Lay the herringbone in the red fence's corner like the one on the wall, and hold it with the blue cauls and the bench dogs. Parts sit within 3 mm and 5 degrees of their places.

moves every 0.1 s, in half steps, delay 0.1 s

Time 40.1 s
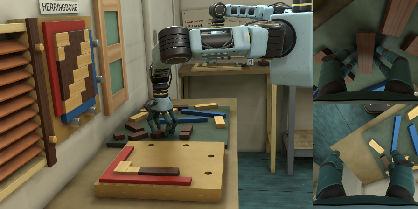C514 R570553666500600500436500423112t519434631i519566631m481566631r481434631e646509672 L501606575500600501424499565044t518530631i519470631m481470631r481530631e515521505

Lt500496500i500505500m500505500r500495500
Lt500496500i500504500m500504500r500495500
L502494499500502500500t500499500i500502500m500502500r500498500
L502464499500500500500t500497499i500506498m500506498r500494498e502480499
L501432494500502500500t500494499i500512497m500512497r500489497e504470486
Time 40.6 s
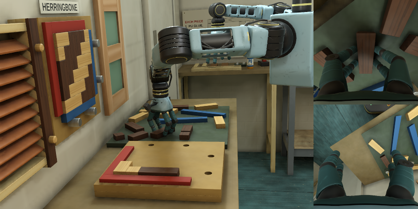C514 R570553666500600500436500423112t519434631i519566631m481566631r481434631e646509672 L501606575500600501424499565034t518525631i519475631m481475631r481525631e515521505

L499416467500514500500t500493498i500513496m500513496r500487496
L497420436500530500500
L494448400498542501500i500511497
L491474377498546501500
L489492365497548500500
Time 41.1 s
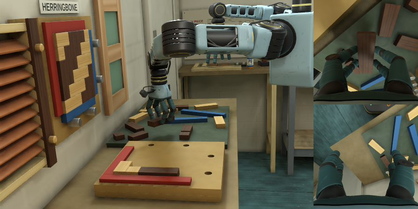C514 R571553666500600500436500423112t519434631i519566631m481566631r481434631e646509672 L500592566499600501433499575031t518524630i519477631m481477631r481524631e518517493

L489500362499548498500
L491500361497548500500
L490502359497548500500
L490500359497548500500
L490500359497548500500
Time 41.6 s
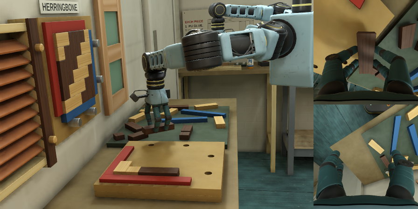C514 R570553666500600500436500423112t519434631i519566631m481566631r481434631e646509672 L497591538500600501463499593031t518524630i519477631m481477631r481524631e532524469

L490500359497548500500e588538434
L491500361497548500500e585540447
L489500362498548501500
L491500364498546501500
L491500377497542500500
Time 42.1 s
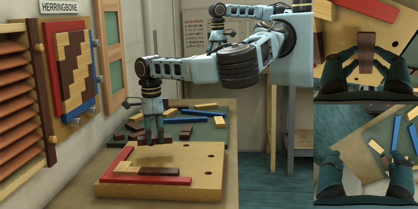C514 R570553666500600500436500423112t519434631i519566631m481566631r481434631e646509672 L494591508500600501497499600031t518524630i519477631m481477631r481524631e550532455

L495500394496534501500
L496500431497524500500
hold
L501498489
L503498497498500501500e498504501
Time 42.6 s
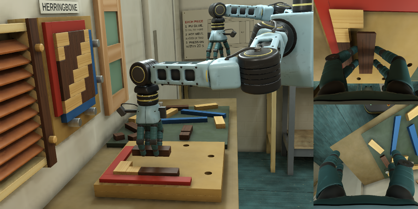C514 R570553666500600500436500423112t519434631i519566631m481566631r481434631e646509672 L492592489500600501520499598031t518524630i519477631m481477631r481524631e560534452

Le498506501
L503498500
hold
L503510500
L501532502500498500500
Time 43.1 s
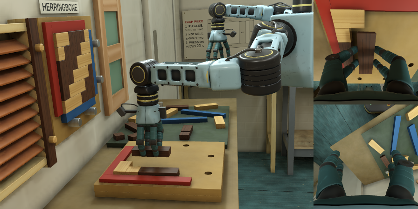C514 R570553666500600500436500423112t519434631i519566631m481566631r481434631e646509672 L492592488500600500520500598031t518524630i519477631m481477631r481524631e560535451

L501548502
L501552502
L503540500e497506503
L503522500e497506503
hold
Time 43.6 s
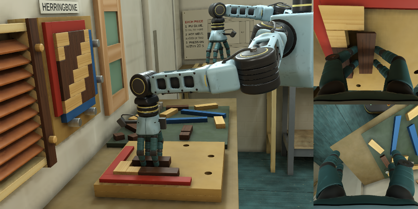C514 R570553666500600500436500423112t519434631i519566631m481566631r481434631e646509672 L492600489500600500519500598031t518524630i519477631m481477631r481524631e558534452

hold
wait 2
Lt500497500i500506499m500506499r500494499
L503498500498500501500t500499500i500499500m500499500r500499500
Lt500502500i500498500m500498500r500502500
L503498500496500501500t500503500i500497500m500497500r500503500
